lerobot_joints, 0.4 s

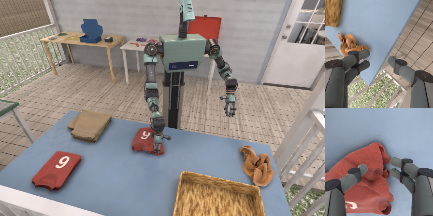R joints 26 5 70 5 -99 23, 545 -274 842, -4 1 -100, 91 -42 -5, 40, tips 0 -29 145, 12 28 146, -12 28 147. L joints -20 38 131 31 -67 22, 440 280 961, 58 -18 -80, -81 0 -59, 32, tips 0 25 145, 12 -24 147, -12 -24 147. Torso joints 797. Base. Camera 1324 -424 1761, -79 17 -59, 21 98 1
{"right_j1.pos": 26.0, "right_j2.pos": 5.0, "right_j3.pos": 70.2, "right_j4.pos": 5.3, "right_j5.pos": -98.8, "right_j6.pos": 23.2, "right_grip.pos": 32, "right_thumb_x.pos": 0.0, "right_thumb_y.pos": -29.4, "right_thumb_z.pos": 145.3, "right_index_x.pos": 11.5, "right_index_y.pos": 28.0, "right_index_z.pos": 146.5, "right_middle_x.pos": -11.5, "right_middle_y.pos": 28.1, "right_middle_z.pos": 146.8, "left_j1.pos": -20.0, "left_j2.pos": 38.1, "left_j3.pos": 131.4, "left_j4.pos": 31.5, "left_j5.pos": -66.5, "left_j6.pos": 22.1, "left_grip.pos": 25, "left_thumb_x.pos": 0.0, "left_thumb_y.pos": 24.7, "left_thumb_z.pos": 145.3, "left_index_x.pos": 11.5, "left_index_y.pos": -23.9, "left_index_z.pos": 146.8, "left_middle_x.pos": -11.5, "left_middle_y.pos": -24.2, "left_middle_z.pos": 146.9, "t1.pos": 796.8, "forward.pos": 0.0, "left.pos": 0.0, "turn_left.pos": 0.0}

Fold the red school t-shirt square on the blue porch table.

{"right_j1.pos": 27.2, "right_j2.pos": 4.4, "right_j3.pos": 61.5, "right_j4.pos": 5.2, "right_j5.pos": -91.2, "right_j6.pos": 22.7, "right_grip.pos": 32, "right_thumb_x.pos": 0.0, "right_thumb_y.pos": -29.7, "right_thumb_z.pos": 145.7, "right_index_x.pos": 11.5, "right_index_y.pos": 28.0, "right_index_z.pos": 146.4, "right_middle_x.pos": -11.5, "right_middle_y.pos": 27.8, "right_middle_z.pos": 146.8, "left_j1.pos": -20.1, "left_j2.pos": 38.2, "left_j3.pos": 131.4, "left_j4.pos": 31.5, "left_j5.pos": -66.5, "left_j6.pos": 22.1, "left_grip.pos": 25, "left_thumb_x.pos": 0.0, "left_thumb_y.pos": 25.1, "left_thumb_z.pos": 146.0, "left_index_x.pos": 11.5, "left_index_y.pos": -23.9, "left_index_z.pos": 147.0, "left_middle_x.pos": -11.5, "left_middle_y.pos": -24.0, "left_middle_z.pos": 147.1, "t1.pos": 796.9, "forward.pos": 0.1, "left.pos": 0.0, "turn_left.pos": 0.0}
